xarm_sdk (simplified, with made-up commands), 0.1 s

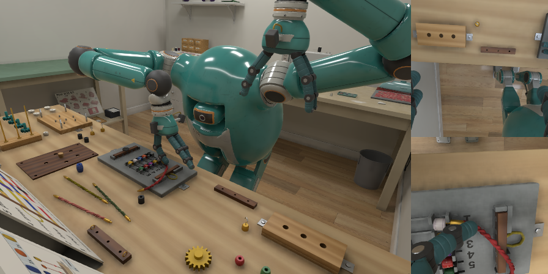R 367 28 37, 0 14 -99, 1 99 14, 87, tips 0 -11 144, 12 82 143, -12 104 128. L 340 322 293, 0 0 -100, 0 -100 0, 126, tips 0 75 145, 12 -74 147, -12 -74 147. Base. Camera 851 517 434, -73 -54 -42, -60 80 4
right.set_servo_cartesian([367.1, 28.2, 37.0, 172.1, 0.2, 179.6])
right.set_gripper_position(586)
right.move_thumb(0.0, -10.9, 144.3)
right.move_index(11.5, 82.4, 142.6)
right.move_middle(-11.5, 103.8, 128.1)
left.set_servo_cartesian([339.7, 321.8, 293.5, 180.0, 0.0, 0.1])
left.set_gripper_position(850)
left.move_thumb(0.0, 75.1, 145.4)
left.move_index(11.5, -74.0, 146.6)
left.move_middle(-11.5, -74.0, 146.6)
base.move(0.0, 0.0, 0.0)

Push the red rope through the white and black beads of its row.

right.set_servo_cartesian([364.6, 27.4, 32.7, 172.0, 0.3, 179.6])
right.set_gripper_position(577)
right.move_thumb(0.0, -9.6, 143.8)
right.move_index(11.5, 81.8, 142.7)
right.move_middle(-11.5, 103.2, 127.8)
left.set_servo_cartesian([339.7, 321.5, 293.6, 180.0, 0.0, 0.1])
base.move(0.1, -0.1, 0.0)
